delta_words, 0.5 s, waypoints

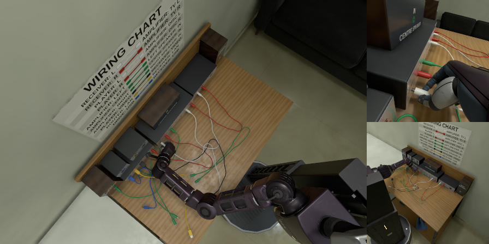R -107 1200 175, -33 88 34, 71 0 70, 2, tips 12 29 104, 13 48 105, 6 38 53, -8 36 47, -18 35 43. Base. Camera 1240, 0 97 24, 100 0 0

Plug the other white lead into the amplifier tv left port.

R left 3 away 3 tipaway 0 close 2t505521492i504480491m500500501r500500500l500500500 B500500500
